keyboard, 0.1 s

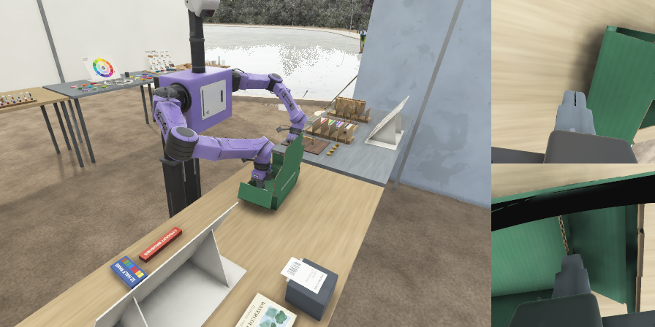R 80 661 947, 0 100 0, -47 0 -88, 0. L 246 648 1251, -20 90 -38, -44 -43 -79, 0. Base. Camera 1514, 1 48 88, 100 -3 0

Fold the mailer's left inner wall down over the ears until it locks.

L> a6 f1 s11 k3 j2 z40
